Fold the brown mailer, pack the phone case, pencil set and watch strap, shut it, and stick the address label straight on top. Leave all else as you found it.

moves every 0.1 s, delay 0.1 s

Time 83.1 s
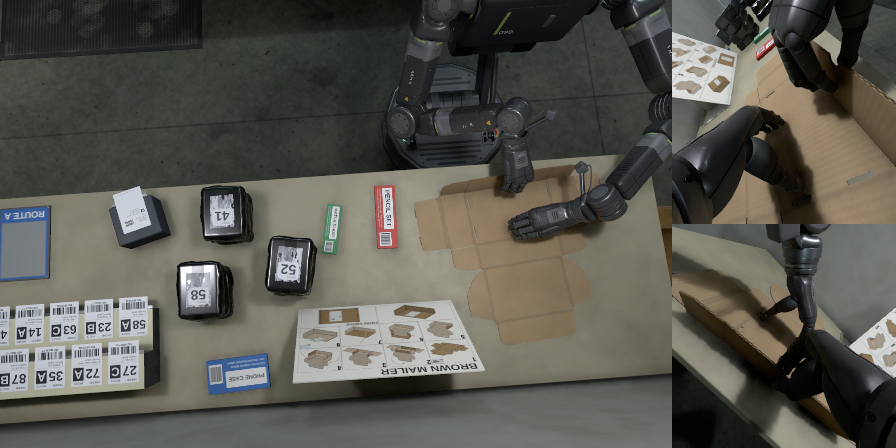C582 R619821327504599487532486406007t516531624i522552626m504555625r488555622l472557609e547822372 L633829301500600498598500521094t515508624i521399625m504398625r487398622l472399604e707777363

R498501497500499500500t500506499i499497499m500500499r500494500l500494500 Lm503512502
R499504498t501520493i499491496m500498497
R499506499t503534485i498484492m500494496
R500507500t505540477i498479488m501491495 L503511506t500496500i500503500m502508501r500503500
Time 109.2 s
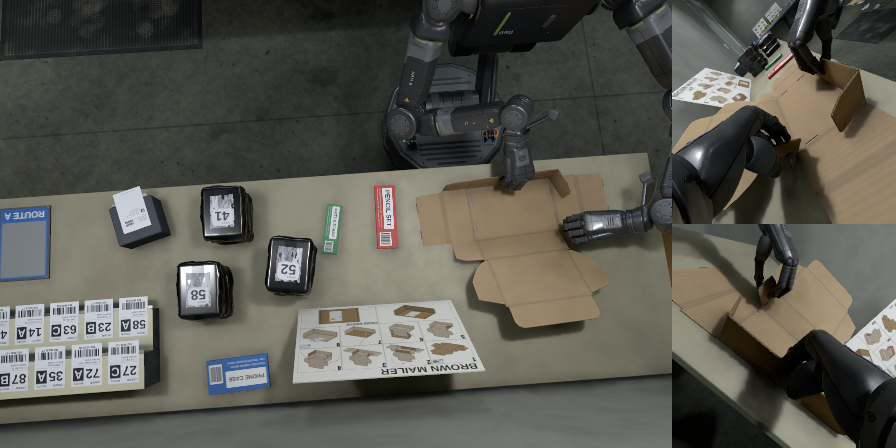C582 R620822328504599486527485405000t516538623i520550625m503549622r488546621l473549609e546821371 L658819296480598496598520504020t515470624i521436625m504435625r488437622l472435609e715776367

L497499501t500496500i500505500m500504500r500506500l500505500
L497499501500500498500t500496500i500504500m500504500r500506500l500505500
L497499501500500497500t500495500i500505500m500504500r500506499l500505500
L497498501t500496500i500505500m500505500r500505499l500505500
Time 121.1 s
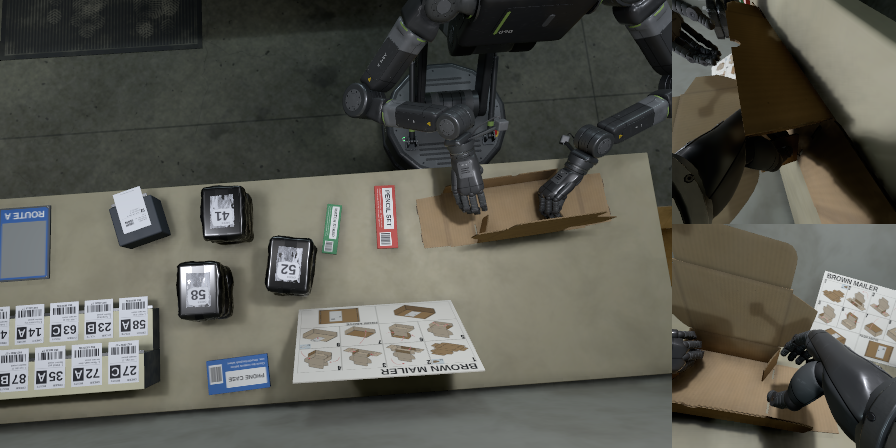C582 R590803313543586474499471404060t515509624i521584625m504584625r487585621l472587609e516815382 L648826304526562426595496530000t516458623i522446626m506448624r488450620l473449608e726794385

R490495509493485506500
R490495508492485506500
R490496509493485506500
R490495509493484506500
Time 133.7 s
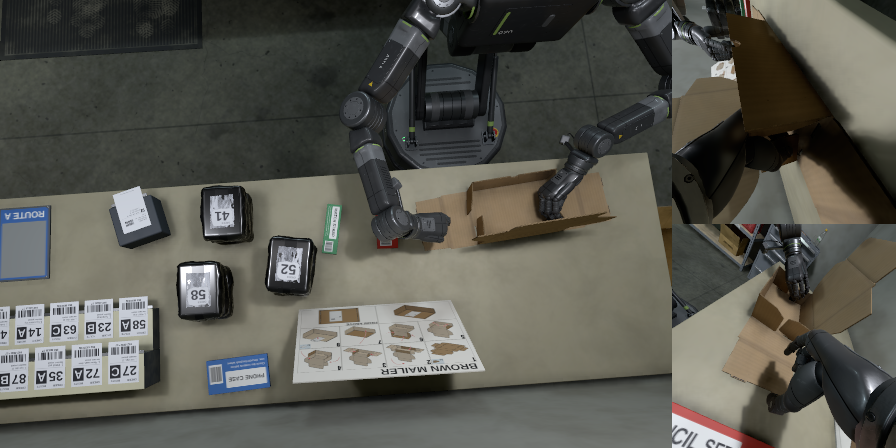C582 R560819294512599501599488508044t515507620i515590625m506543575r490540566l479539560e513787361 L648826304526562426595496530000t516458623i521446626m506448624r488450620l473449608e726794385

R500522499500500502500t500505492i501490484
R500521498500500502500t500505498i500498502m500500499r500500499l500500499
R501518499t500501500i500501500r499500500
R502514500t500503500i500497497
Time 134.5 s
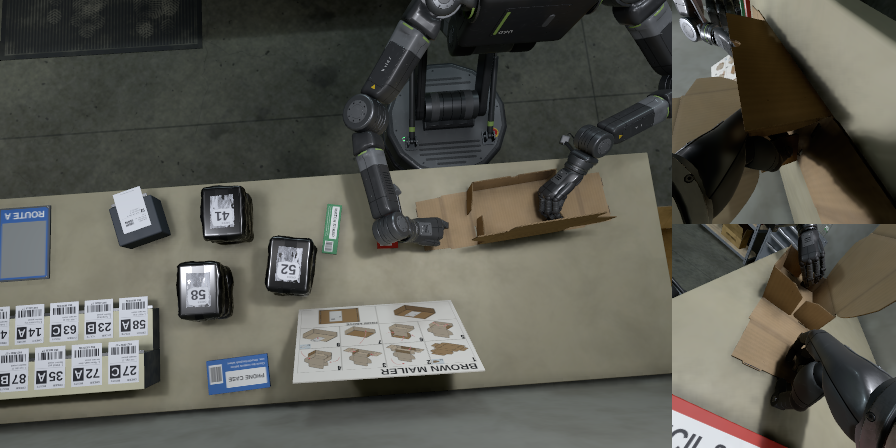C582 R560834294509600501599491508014t517526605i518567606m506543572r490540564l479539558e516792362 L648826304526562426595496530000t516458623i521446626m506448624r488450620l473449608e726794385

R513503502t499489502
R512504502t500493501
R509501501501500494500t500496500
R506496501501500487500
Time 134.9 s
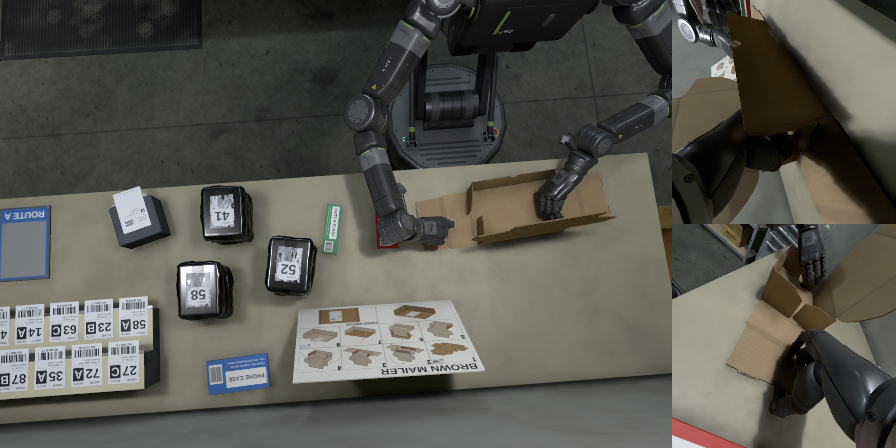C582 R563833294508600500599492507030t516515607i516576608m506543574r490540566l478539560e516793362 L648826304526562426595496530000t516458623i521446626m506448624r488450621l473449608e726794385

R504492501502500483500t501501499
R503488501502500482500t501503499
R505484501501499485500t501504498
R507482501500499488500t500505498
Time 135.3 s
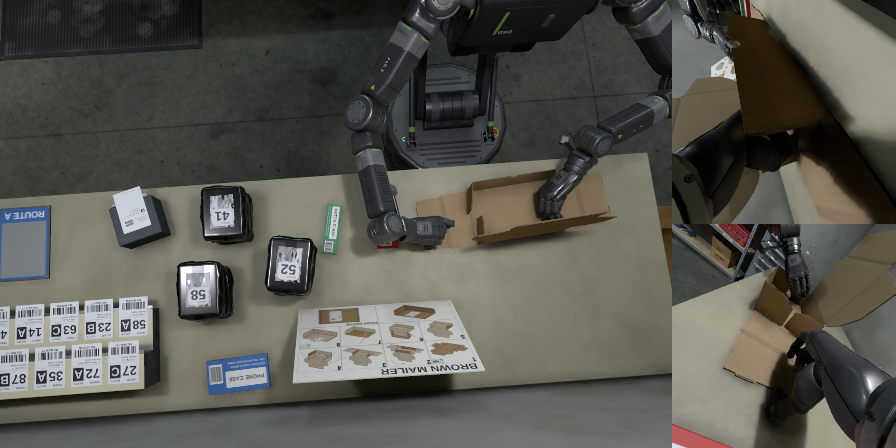C582 R564830295528596502596472507033t516512608i516576608m506543574r490540566l478539560e516795363 L648826304526562426595496530000t516458623i521446626m506448624r488450620l473449608e726794385

R510481501500500490500t500506497
R513481501501500492500
R514482502501499493500
R512483502501500494500t500499500e499499500
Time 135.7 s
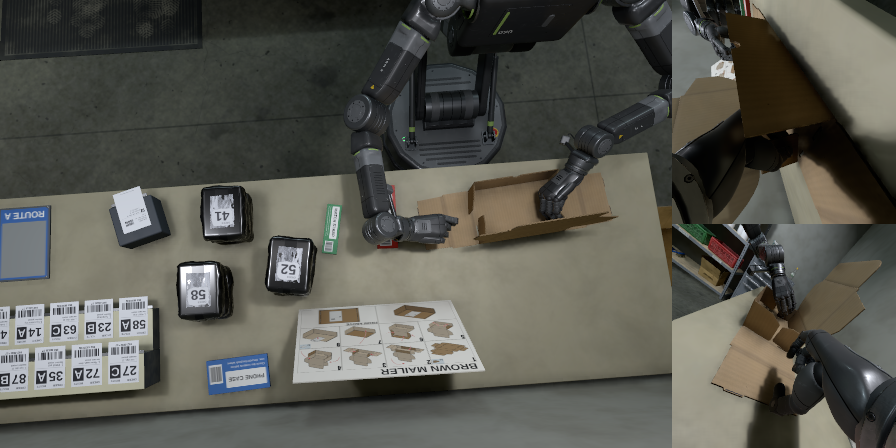C582 R568823295541591503591459507026t517519606i516576608m506543574r490540566l478539560e517796363 L649826304526562426595496530000t516458623i521446626m506448624r488450620l473449608e726794386

R511486502500500494500
R510488502500500495500
R502486500500500496500
R491484498
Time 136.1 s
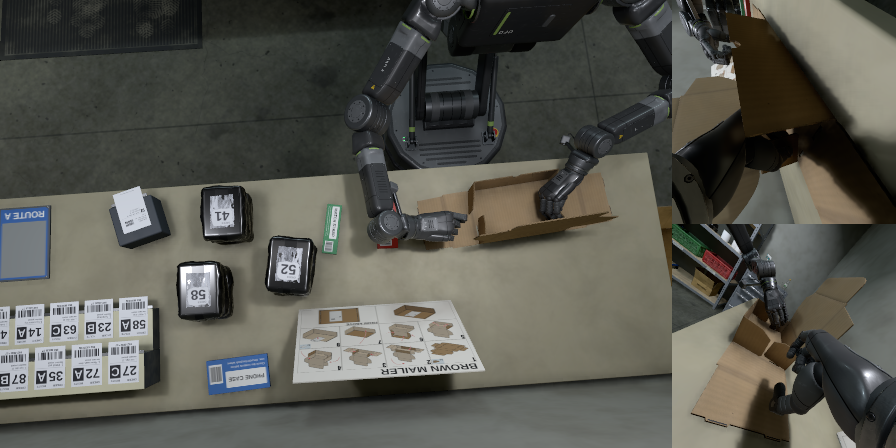C582 R573816296549587504587451507027t517518606i516576608m506543574r490540566l478539560e517796363 L649826304526562426595496530000t516458623i521446626m506448624r488450620l473449608e726794385

R480490497500500498500
R474502496501500497500
R470509495501500496500
R471510495500500495500
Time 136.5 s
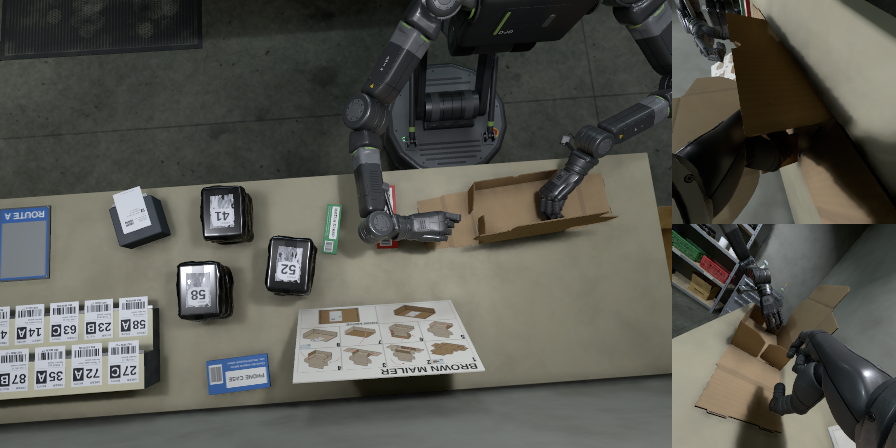C582 R566813295552585504585448507027t517518606i516576608m506543574r490540566l478539560e516794363 L649826304526562426595496530000t516458623i521446626m506448624r488450620l473449608e726794385

R481506497
R493502499500500499500
hold
hold
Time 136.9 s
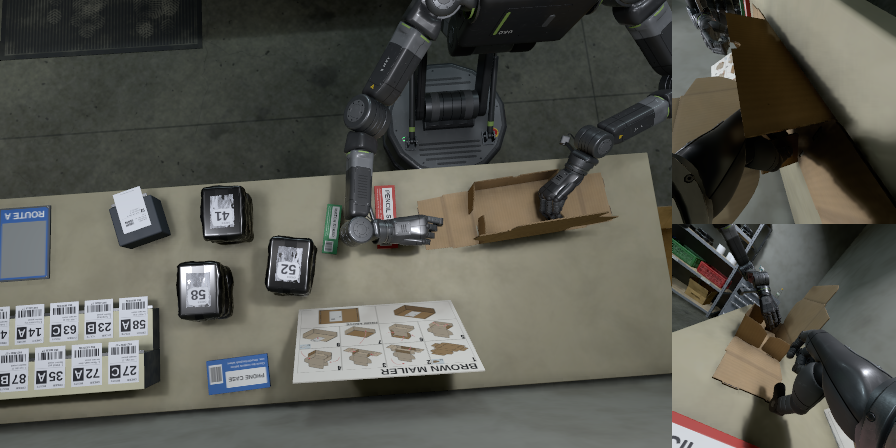C582 R558816293556583504582444507027t517518606i516576608m506543574r490540566l478539560e516792361 L649826304526562426595496530000t516458623i521446626m506448624r488450620l473449608e726794385

R503506501500500507500
R505512501499500514500
R506515501499500518500
R505515501499500518500
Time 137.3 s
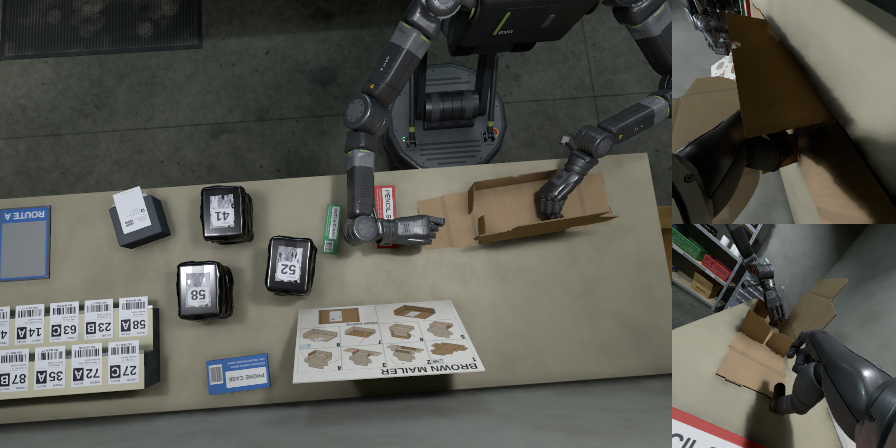C582 R558819294548588504587452507027t517518606i516576608m506543574r490540566l478539560e516792362 L649826304526562426595496530000t516458623i521446626m506448624r488450620l473449608e726794385

R505515501499500517500e495496501
R506515501499500517500
R506515501499500517500
R506515501499501516500
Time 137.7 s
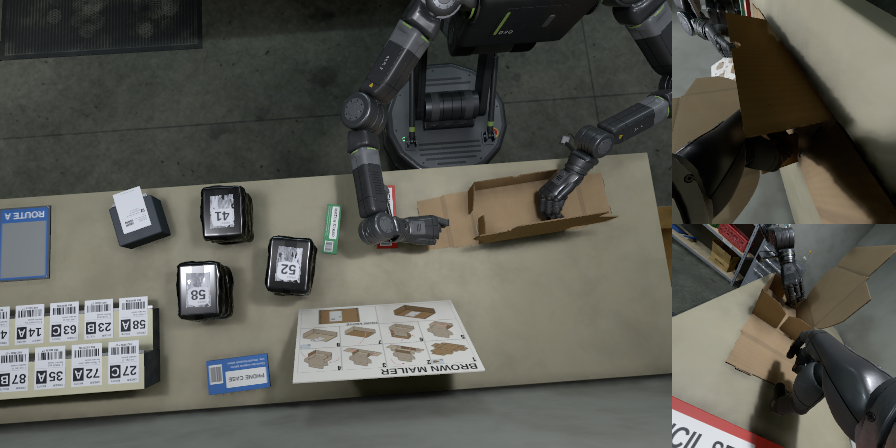C582 R560826294524597502597476508027t517518606i516576608m506543574r490540566l478539560e514791362 L649826304526562426595496530000t516458623i521446626m506448624r488450620l473449608e726794385

R505513501499501510500
R503512500499500504500
R502512500
R503510501
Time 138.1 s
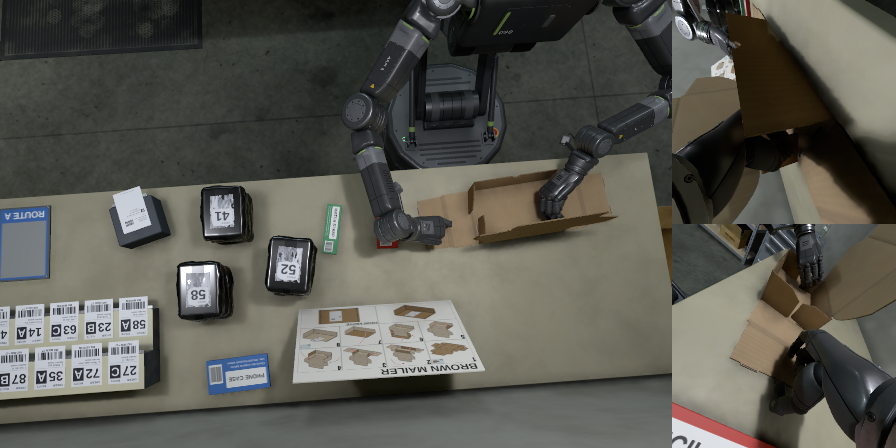C582 R561832294509600501599491507027t517518606i516576608m506543574r490540566l478539560e515792362 L649826304526562426595496530000t516458623i521446626m506448624r488450620l473449608e726794385

R506506501
R510505502
R514505502t500499501
R514505502501500498500
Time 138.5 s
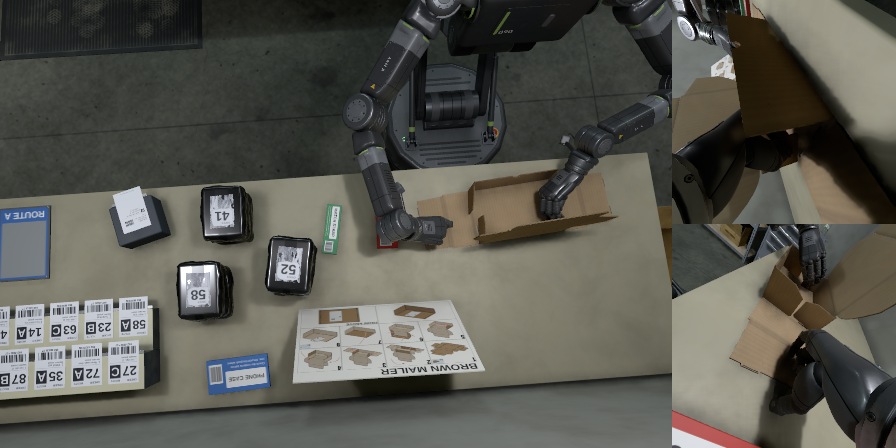C582 R563833295508600500599492507027t516518606i516576608m506543574r490540566l478539560e515793362 L649826304526562426595496530000t516458623i521446626m506448624r488450620l473449608e726794385

R510501502501500494500t499500500
R507498502502499489500
R506495501502499486500t500503499 Li498527485r500501500
R506491501501500486500
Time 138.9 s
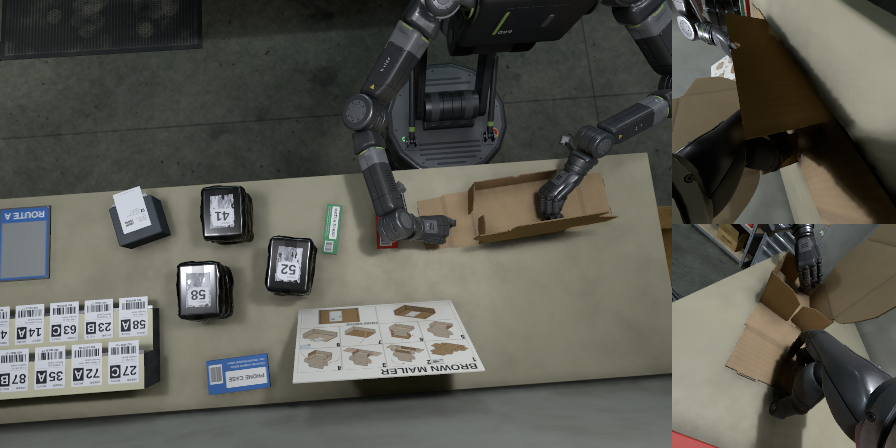C582 R564832295514599501599485507030t515514607i516576608m506543574r490540566l478539560e515794363 L648826304526562426595496530000t516458623i521446626m506448624r488451620l473449608e726794385

R506489501501500486500t501505498
R506488501501500487500t500506498 Lt506461475i499526486r500503498
R506492501500499491500t500506497
Rt499506497
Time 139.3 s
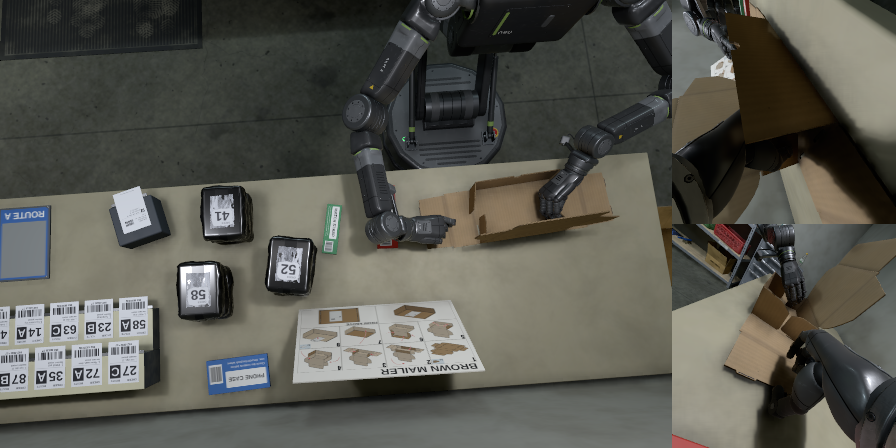C582 R565829295532595503594468506030t517514608i516576608m506543574r490540566l478539560e516796364 L649827304527562426595496530000t516458623i520446626m506448624r488451620l473449608e726794385

Rt499506497
hold
hold
Rt499504498
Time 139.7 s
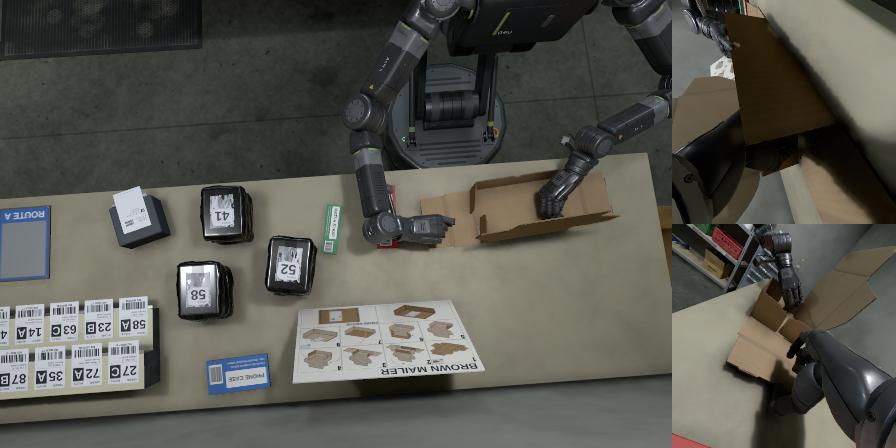C582 R565828295535594502594465507027t517517606i516576608m506543574r490540566l478539560e516796364 L649827304527562426595495531000t516458623i520445626m506448624r488451620l473449608e726794385

R507499500500500498500t498504498
R509495501501500495500
R510492503501500492500
R512488503501499490500
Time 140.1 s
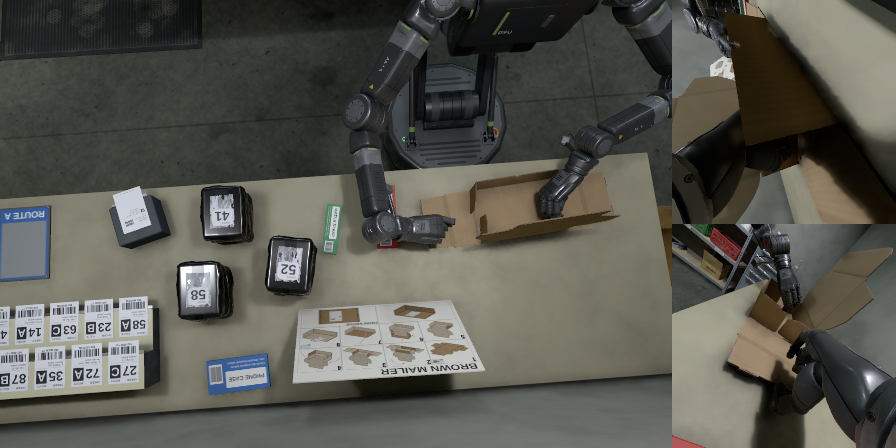C582 R565827295537593502593463506026t516518606i516576608m506543574r490540566l478539560e516796364 L649827304527562426595495531000t516458623i520445626m506448624r488452620l473449608e726794385

R513487502500499490500
R516485502500499490500
R519486503501499491500t500501500
R520489503501499493500e503502500
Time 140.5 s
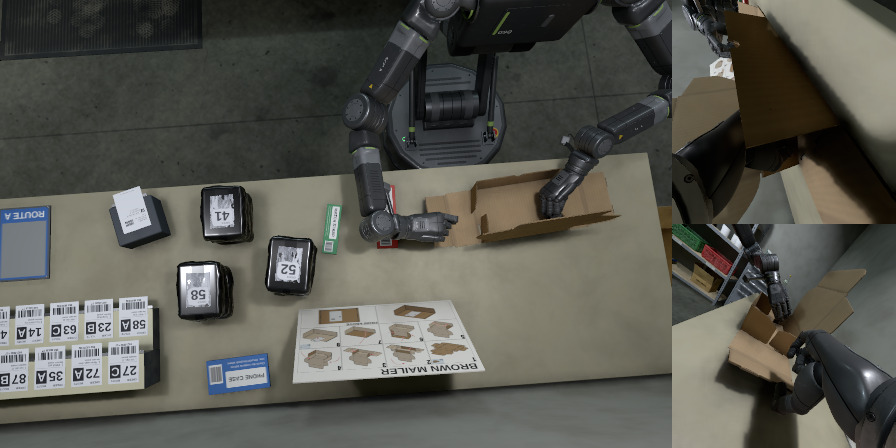C582 R568821296548588503587452506025t515520605i516576608m506543574r490540566l478539560e516797365 L649827304527562426595495531000t516458623i520445626m506448624r488452620l473449608e726794385

R519494502501499495500
R517496502t501498501
R516497502501500497500t501497501
R512500501t501496501
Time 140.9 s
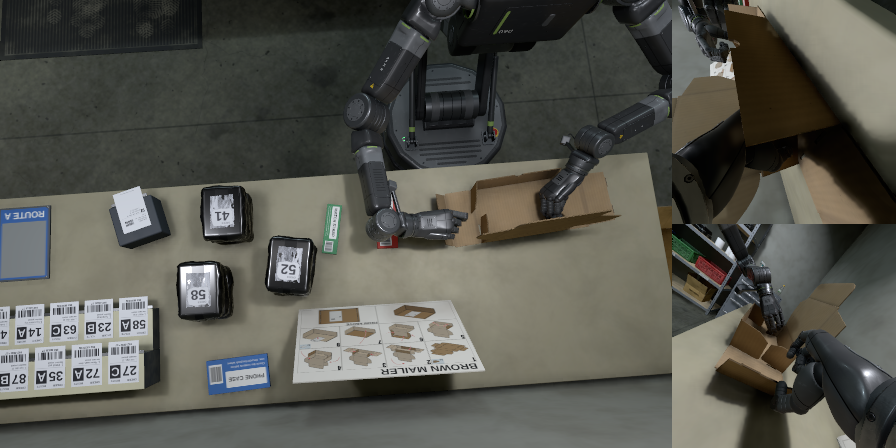C582 R574815297554584503584446506024t515521605i516576608m506543574r490540566l478539560e516797365 L649827304527562426595495531000t516458623i520445626m506448624r488452620l473449608e726793385

Rt501496501
hold
R503505501501499499500t501496502
hold
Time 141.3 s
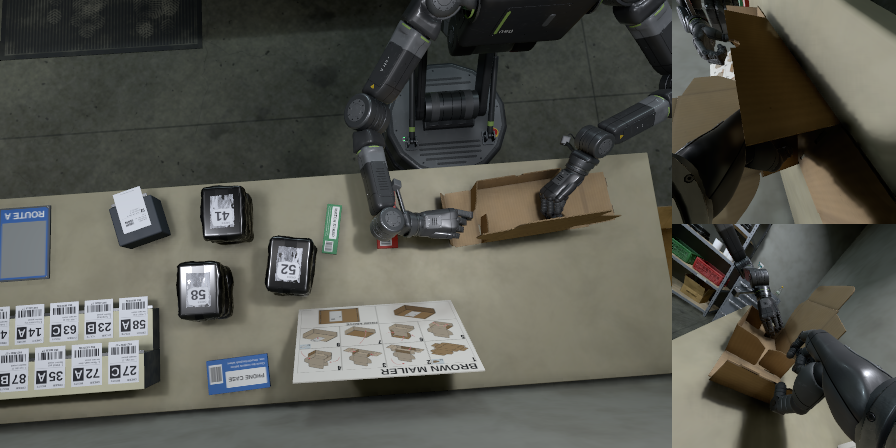C582 R576814297555584503583445506025t516519606i516576608m506543574r490540566l478539560e517798365 L649827304527562426595495531000t516458623i520445626m506448624r488452620l473449608e726793385

Rt501496501
R502504500t501496501
R498497499
R492491499500500500500t502496501
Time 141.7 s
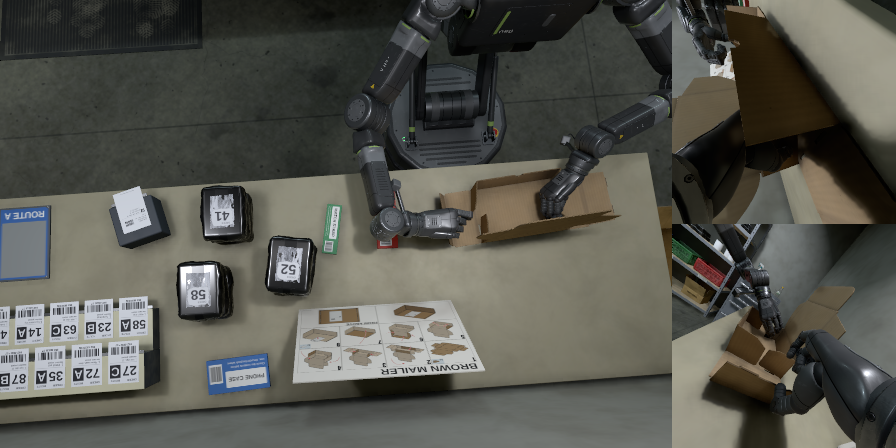C582 R576814297555584504583445506027t515518606i516576608m506543574r490540566l478539560e517797364 L649827304527562426595495531000t516458623i520445626m506448624r488452620l473449608e726793385

R481494497500500500500t501499500
R471503496t500502500
R468511495500500499500t499503499
R470511496500500498500
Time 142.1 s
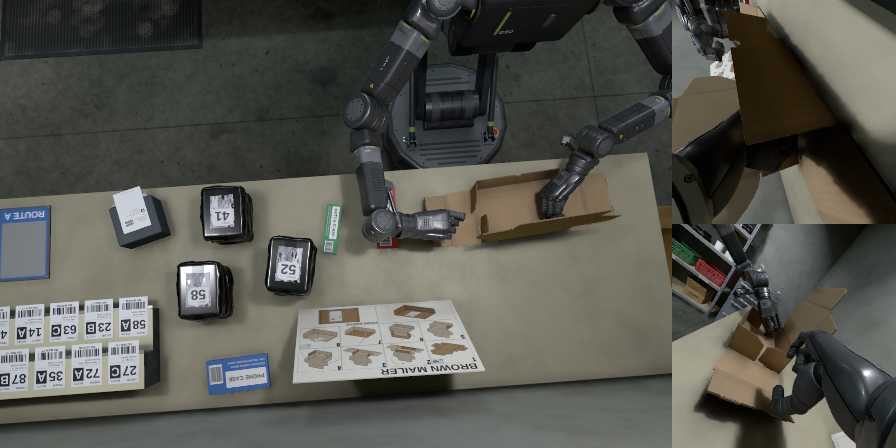C582 R569813296555584504583445506030t517515607i516576608m506543574r490540566l478539560e515795364 L649827304527562426595495531000t516458623i520445626m506448624r488452620l473449608e726793385

R481507498
R493502499
hold
hold
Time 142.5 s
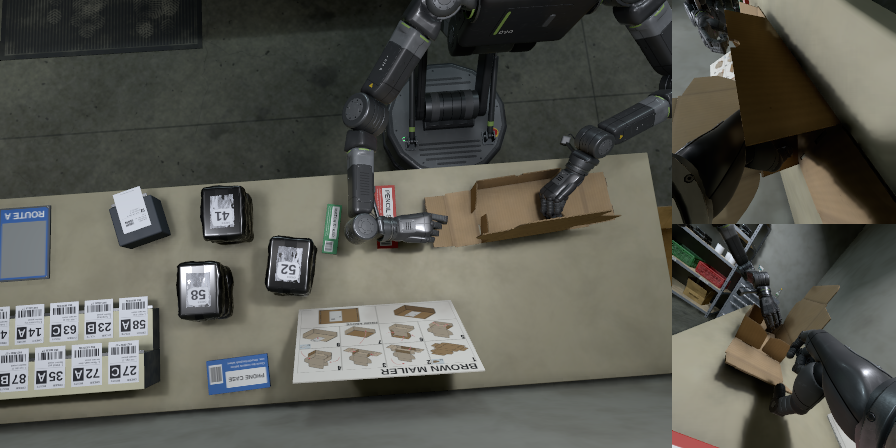C582 R561816295556583504582444506028t516517606i516576608m506543574r490540566l478539560e515794363 L649827304527562426595495531000t516458623i520445626m506448624r488452620l473449608e726793385

hold
Rt501498504i499503506m500500505r500500501
Rt503491512i500512514m499503521r500498512l501498505
Rt500481516i502522515m498525542r499508537l501500525
Rt497476511i504523508m498549542r497542552l497524545
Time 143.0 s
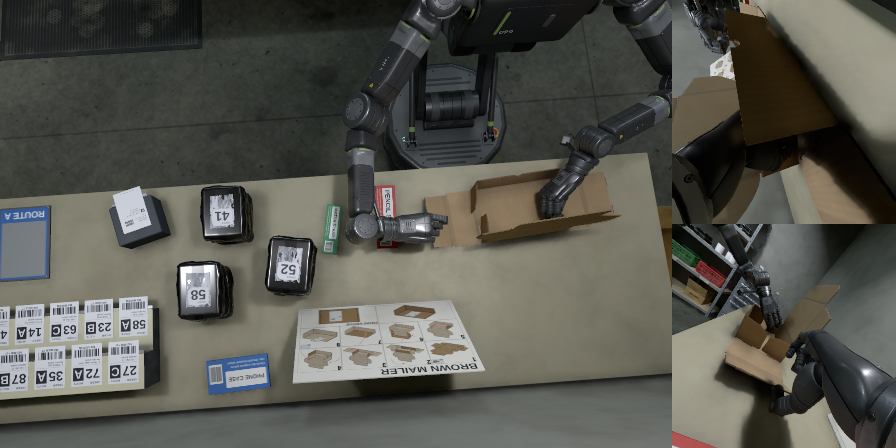C582 R561816295556583504583444506034t517514612i515582616m506543583r490539570l479538561e515794363 L649827304527562426595495531000t516458623i520445626m506448624r488452620l473449608e726793385

Rt499482504i505514502m499556526r498567538l492559537
Rt499490500m500532508r499550515l493561514
Ri502501500m500517500r500526500l496538496
Rr500509499l500514495
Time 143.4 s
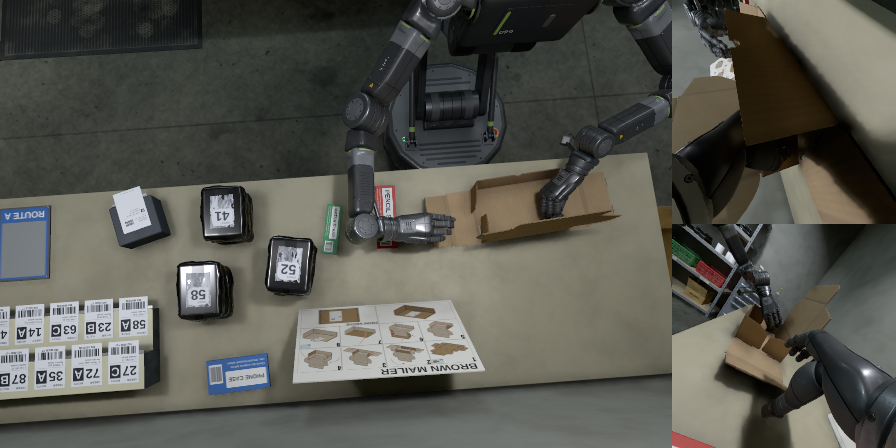C582 R561816295556583504583444506096t516489623i521606624m504599626r487598623l472590608e515794363 L649827304527562426595495531000t516458623i520445626m506448624r488452620l473449608e726793385

hold
Rl500502499
R500501500500501500500t500502501i500494501m500497500r500498500l500498501
R503508503500507497500t500508501i500488501m500491500r500492500l500493504
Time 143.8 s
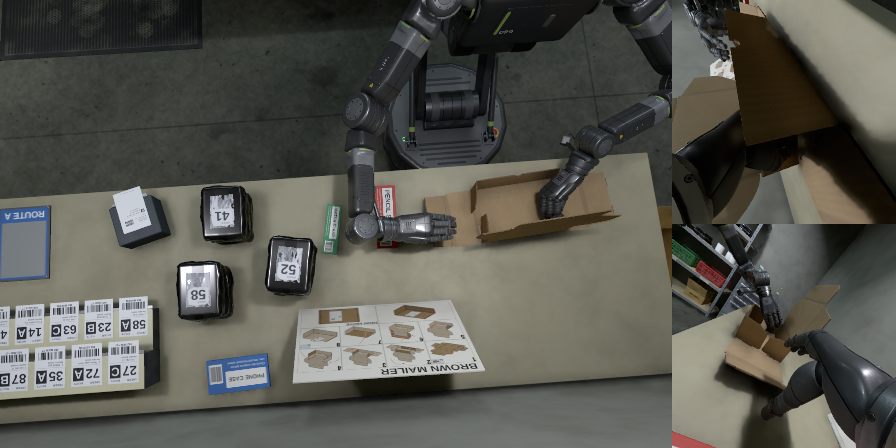C582 R561816295556583504583444506096t515488623i521606624m504606625r487606622l472603603e515794363 L649827304527562426595495531000t516458623i520445626m506448624r488452620l473449608e726793385

R507514507500512494500t500512501i500486500m500488500r500489500l500492504
R510517507500509494500t500513501i500488500m500488500r500489499l500493503
R512515504i500495500m500488500r500489500l500492503
R517509502i500495500m500495500r500490500l501492502e502506503
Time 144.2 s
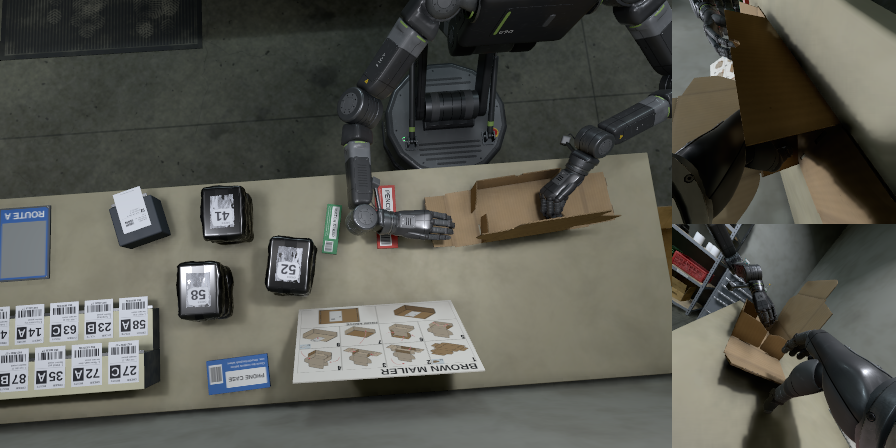C582 R564821297561579497579439497072t515502627i521588625m504591625r488593622l472594608e512802371 L649827304527562426595495531000t516458623i520445626m506448624r488451620l473449608e726793385

R520503502t500503498m500495500r500495500
R518495503501500501500t500499500i500497500m500498500r500497500l500498500
R515487502501500502500t500516500i499489500m500493500
R512477501500500504500t501532496i499481498m500489498r500492500l500494500
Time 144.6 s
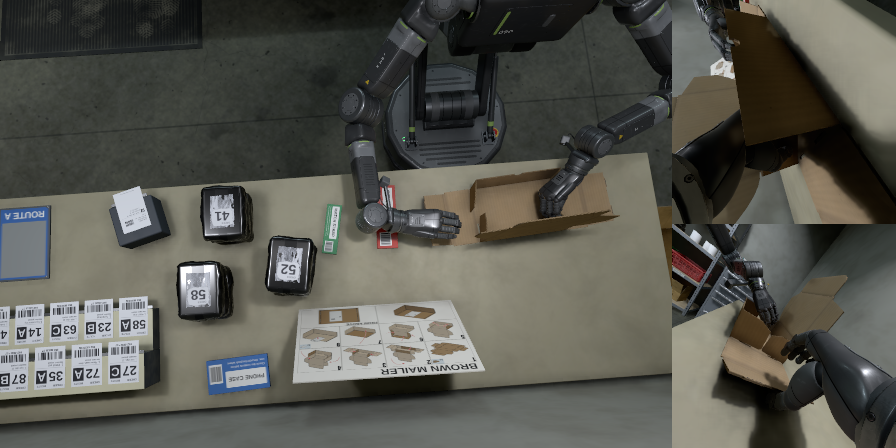C582 R570822298561579497579439496065t515505625i521585625m504586625r488586622l473587609e513803372 L649827304527562426595496530000t516458623i520445626m506448624r488451620l473449608e726794385

R512472501500501506500t502535493i499481497m500489498l500493500
R515469501500503506500t500489500i501510501m500505501r500502500l500502500
R520469501500505505500t498474502i501517502l500503500
R528475503t498470501l500504500
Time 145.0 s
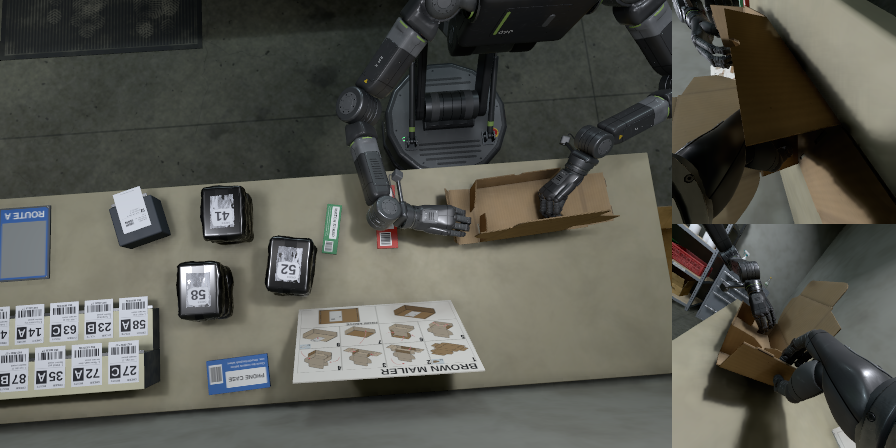C582 R576812298555584496583445495028t516530623i520570624m504577624r488580622l472582609e511800370 L649827304527562426595495530000t516458623i520445626m506448624r488451620l473449608e726794385

R535482505t500484499m500502500l500502500e504497494
R534491505t501493499
R529498504t502500500
R523501504t503504500
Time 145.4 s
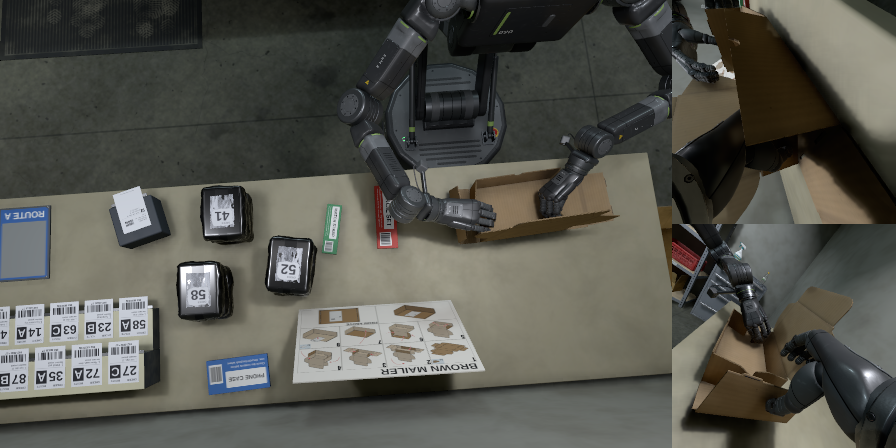C582 R588804300552585495585447492071t513498623i521584625m504584625r488585622l472587609e512798368 L649827304527562426595495530000t516458623i520445626m506448624r488451620l473449608e726794385

R518502503t503507500
R511502502t504508500
R502499500t504508501
R483486497t503507501
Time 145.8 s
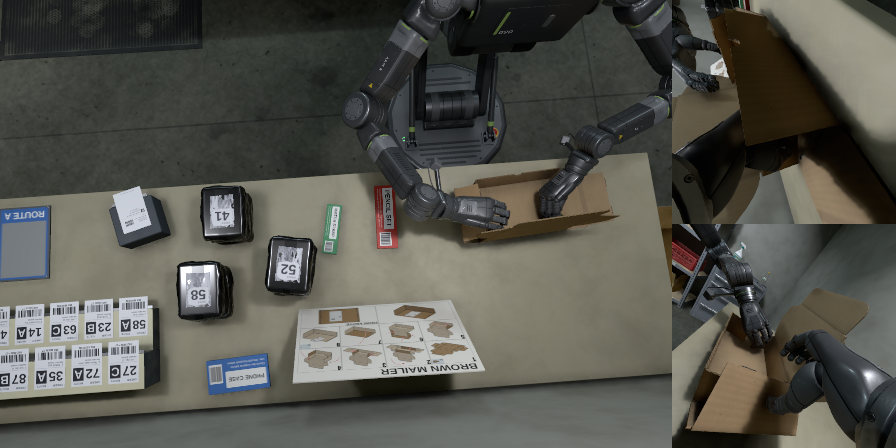C582 R595804301552585495585447492066t514503623i521584625m504584625r488585622l472587609e515799367 L649827304527562426595495530000t516458623i520445626m506448624r488451620l473449608e726794385

R466474495i500497500m500497500r500497500l500497500
R456476495500500499500t500506500i500495500m500495500r500495500l500495500
R454486497500499497500t499505500i500498500m500499500r500494500l500494500
R452500498500498496500t499509500i500496500m500498500r500498500l500498500
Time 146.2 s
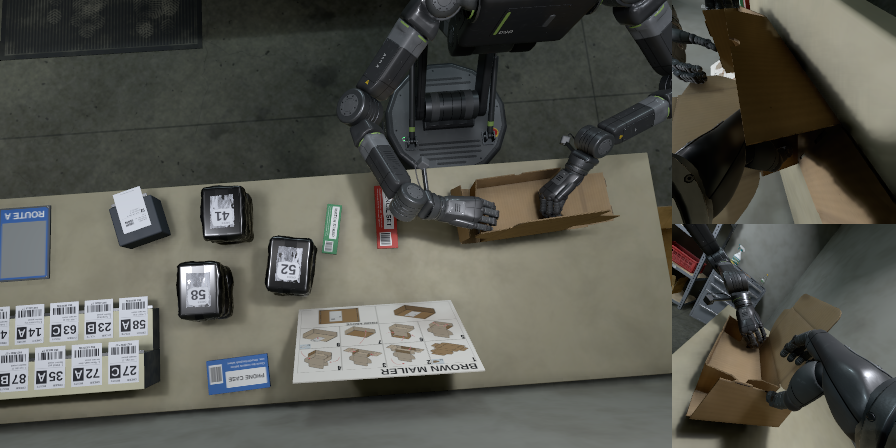C582 R581796299553584495584446492055t516510624i521580625m504581625r488581622l472583609e509795368 L649827304527562426595496530000t516458623i520445626m506448624r488451620l473449608e726794385

R450510499500497495500t500510499i500495499m500497499e487498511
R451515500500497495500t500502500i500499500m500499500
R454516500500498495500t500497500i500502500m500499500
R471510500500498497500
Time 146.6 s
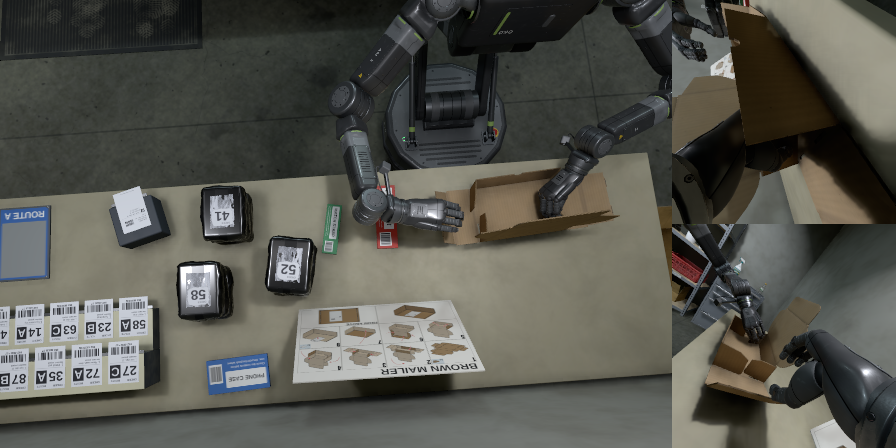C582 R563799299559581496581441495044t515519624i521577625m504579625r488580622l472582609e505794371 L649827304527562426595495530000t516458623i520445626m506448624r488451620l473449608e726794385

R490504500500499499500
hold
Rm500501500
R500502500
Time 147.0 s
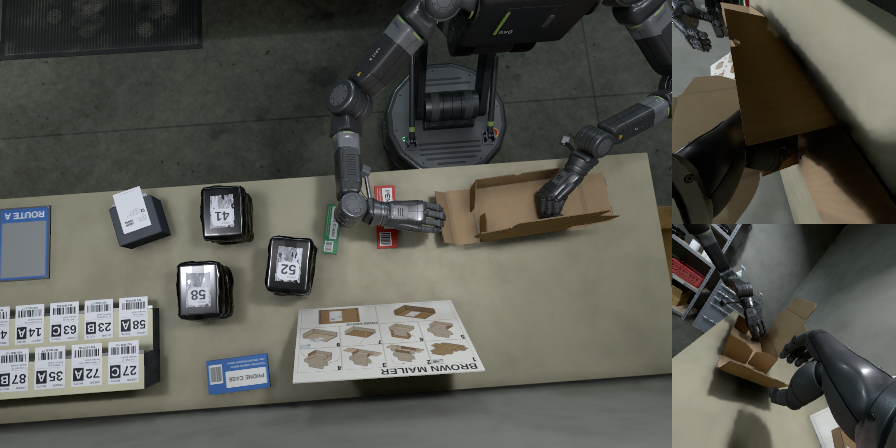C582 R556802299562579497579438496049t515515624i521579625m504579625r488580622l472582609e505794372 L649827304527562426595495530000t516458623i520445626m506448624r488451620l473449608e726794385

R496519501500500499500
R493537502500501497500
R494541502
R496535501500501501500
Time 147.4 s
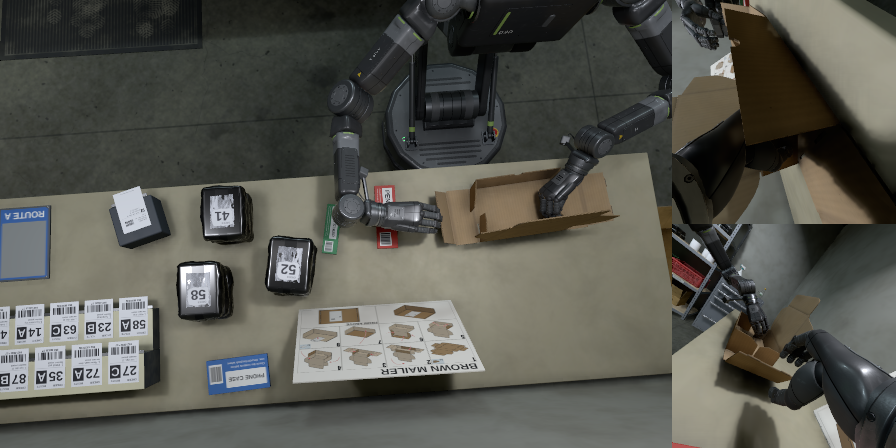C582 R554812300564577497577436496050t515514624i521579625m504580625r488580622l472582609e506799374 L649827304527562426595495530000t516458623i520445626m506448624r488451620l473449608e726794385

R498528500500500504500
R502522500
R515510502500500497500e503506503
R528499504500500491500
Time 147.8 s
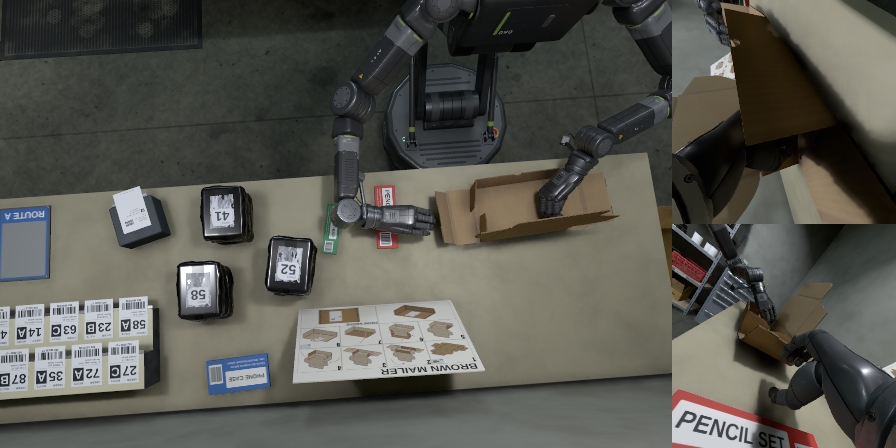C582 R553822300561579496579439496050t515514624i521579625m504580625r488580622l472582609e508801374 L649827304527562426595495530000t516458623i520445626m506448624r488451620l473449608e726794385

R535494505499500488500
R536493504499500488500
R535494504499500492500
R531495503500500496500 Lt506462477m499510495
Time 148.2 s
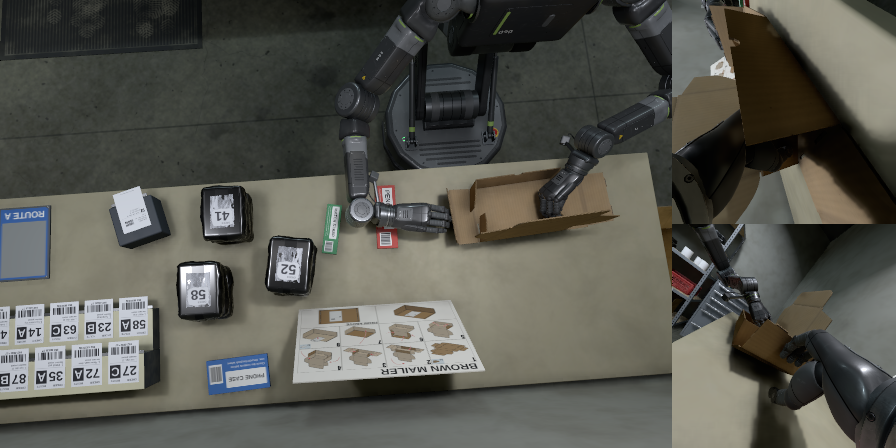C582 R567821302572569496569428496050t515514624i521579625m504580625r488580622l472582609e511807377 L649827304527562426595495530000t516458623i520445626m506448624r488451620l473449608e726794385

R527501503500500497500
R525506503500500496500
R518511502500500496500
R512513501500500497500i500501501
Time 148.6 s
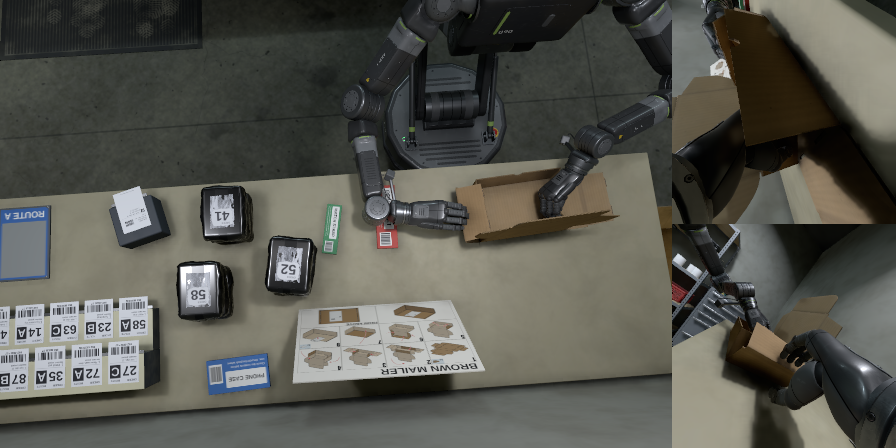C582 R578820303577564496564423496050t515514624i521579625m504580625r488580622l472582609e515812378 L649827304527562426595495530000t516458623i520445626m504448624r488451620l473449608e726794385

R509513501m500498501
R511510501i500498500
R512504501501500505500i500495500m500494501e497498499
R512498500501500507500i500494500m500492500
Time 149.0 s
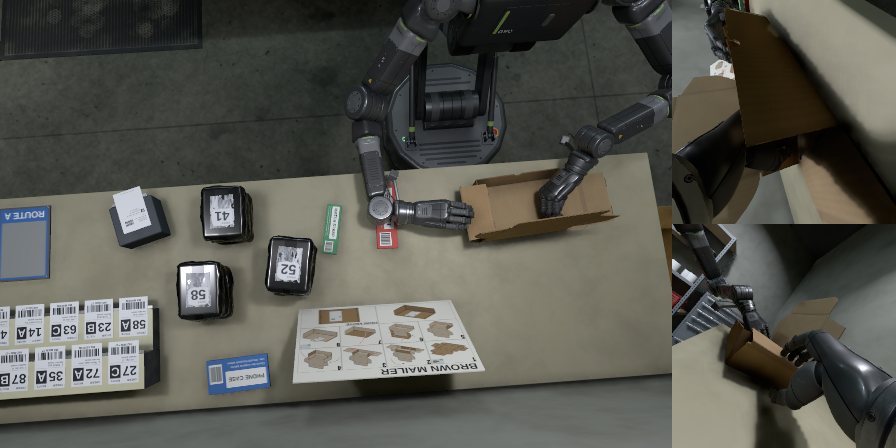C582 R581820304580560495560420497055t515514624i521584625m504585625r488580622l472582609e517813378 L649827304527562426595495531000t515458623i520445626m504448624r488451620l473449608e726794385

R511494500501500507500i500493500m500491500
R510492500501499506500i500494500m500493500 L500509501501500501500
R512489501501499505500m500495500 L501509501497500503500
R515486501501499506500 L503509500493501506500
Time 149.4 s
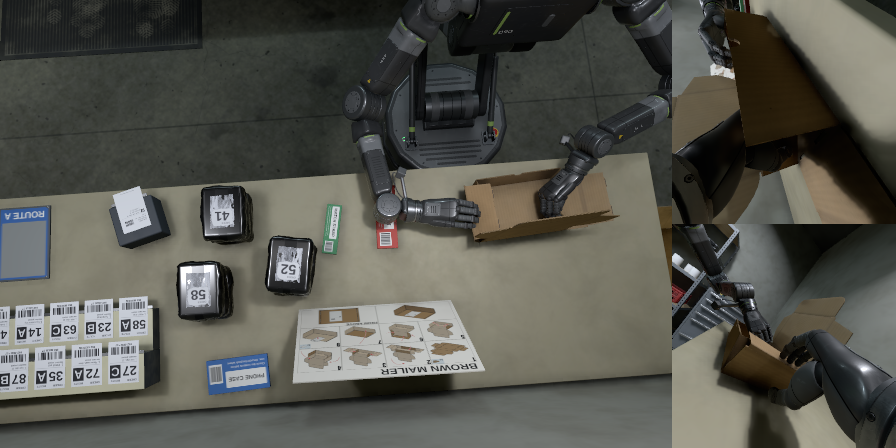C582 R585817304576565495565424497048t515514624i521577625m504578625r488580622l472582609e515812377 L649827304526562426595496531000t515458623i520445626m504448624r488451620l473449608e726794385

R517487502501498507500i500501500m500499500 L505510500491502508500
R519488502500497508500i500503500m500501501 L507511501489502507500
R523490502500494510500m500502501 L506512501491501504500
R525491502500492512500i500502500m500503501
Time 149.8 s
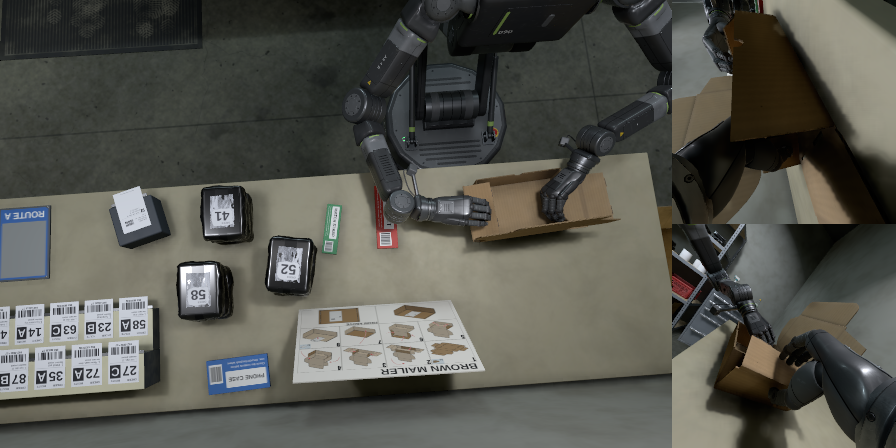C582 R590812305570571498571430498047t515514624i521577626m504575625r488580622l472582609e516809374 L649826304520557420595508529000t516458623i520446626m504448625r487449621l472447609e728797391

R518495502500494509500m500503500
hold
Rt499502501m501502500
hold
